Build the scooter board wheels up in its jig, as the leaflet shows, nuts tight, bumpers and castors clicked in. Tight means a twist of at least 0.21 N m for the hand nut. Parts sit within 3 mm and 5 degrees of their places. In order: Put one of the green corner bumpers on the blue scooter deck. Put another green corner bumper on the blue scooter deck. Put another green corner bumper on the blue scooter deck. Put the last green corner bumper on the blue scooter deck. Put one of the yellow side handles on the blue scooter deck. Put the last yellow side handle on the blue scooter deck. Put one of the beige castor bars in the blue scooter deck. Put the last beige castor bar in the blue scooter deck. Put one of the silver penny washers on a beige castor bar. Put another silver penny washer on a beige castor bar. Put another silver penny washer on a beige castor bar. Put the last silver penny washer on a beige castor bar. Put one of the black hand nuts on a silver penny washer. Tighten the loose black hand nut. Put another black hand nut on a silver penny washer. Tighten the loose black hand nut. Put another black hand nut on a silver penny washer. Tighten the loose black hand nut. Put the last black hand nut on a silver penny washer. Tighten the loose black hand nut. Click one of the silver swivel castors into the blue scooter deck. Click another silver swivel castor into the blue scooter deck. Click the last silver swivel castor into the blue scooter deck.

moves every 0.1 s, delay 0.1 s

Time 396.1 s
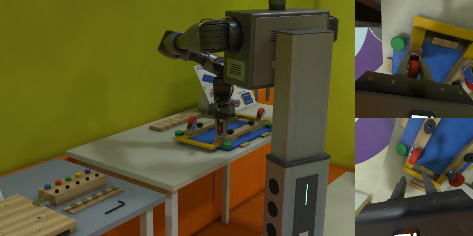C517 R607654844500600500400500493041e661561853 L553673768500600500421500561028e500577780

L500506500
L500507500
L500508500
L500508500
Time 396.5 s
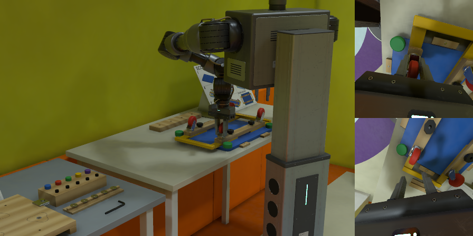C517 R607654844500600500400500493041e661561853 L553674768500600500421500561028e500578780

L500500500500500500500
hold
hold
hold
hold
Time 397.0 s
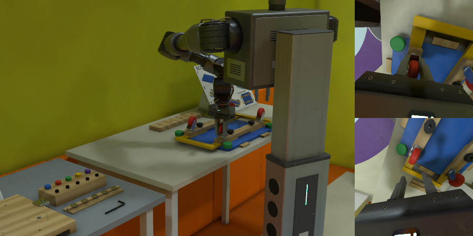C517 R607654844500600500400500493041e661561853 L553674768500600500421500561028e500578780

hold
L500499500
L500498500
hold
hold
hold
L500500500
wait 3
